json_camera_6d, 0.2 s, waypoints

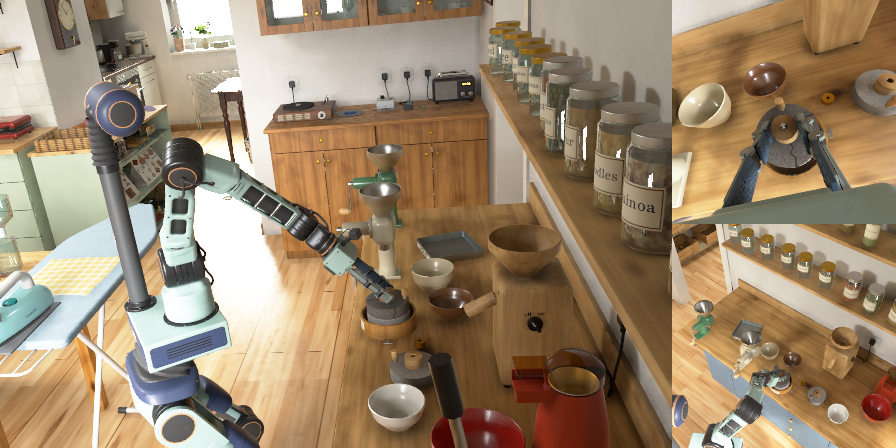R 127 173 1732, 77 62 18, -9 38 -92, 41. Base. Camera 929, -10 -92 -38
{"arm": {"position": [0.127, 0.173, 1.732], "rotation": [0.638, -0.689, -0.344, -0.087, 0.379, -0.921], "gripper": 0.041}, "base": [0.000, 0.000, 0.000]}

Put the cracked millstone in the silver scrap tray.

{"arm": {"position": [0.128, 0.172, 1.732], "rotation": [0.638, -0.689, -0.344, -0.085, 0.381, -0.921], "gripper": 0.032}, "base": [0.000, 0.000, 0.000]}
